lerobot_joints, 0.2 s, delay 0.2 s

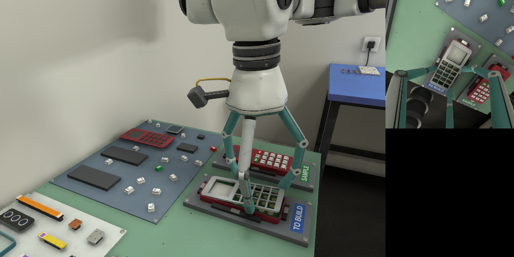R joints 89 6 -91 107 -92 95 -13, 317 106 834, -6 -9 -99, 42 -91 5, 71, tips 0 -44 199, 35 20 200, -35 21 199. Torso joints 276. Base. Camera 117 402 1105, 70 -57 -43, -63 -78 -1
{"j1.pos": 89.3, "j2.pos": 6.0, "j3.pos": -90.9, "j4.pos": 107.1, "j5.pos": -92.2, "j6.pos": 94.6, "j7.pos": -13.4, "grip.pos": 40, "thumb_x.pos": 0.0, "thumb_y.pos": -43.8, "thumb_z.pos": 199.4, "index_x.pos": 35.0, "index_y.pos": 20.3, "index_z.pos": 199.6, "middle_x.pos": -35.3, "middle_y.pos": 20.5, "middle_z.pos": 199.4, "t1.pos": 276.3, "forward.pos": 0.0, "left.pos": 0.0, "turn_left.pos": 0.0}

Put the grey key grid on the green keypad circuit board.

{"j1.pos": 89.3, "j2.pos": 5.9, "j3.pos": -90.9, "j4.pos": 107.0, "j5.pos": -92.3, "j6.pos": 94.6, "j7.pos": -13.5, "grip.pos": 44, "thumb_x.pos": 0.0, "thumb_y.pos": -46.8, "thumb_z.pos": 199.5, "index_x.pos": 38.7, "index_y.pos": 22.2, "index_z.pos": 199.6, "middle_x.pos": -37.9, "middle_y.pos": 22.2, "middle_z.pos": 199.5, "t1.pos": 276.3, "forward.pos": 0.0, "left.pos": -0.1, "turn_left.pos": 0.0}
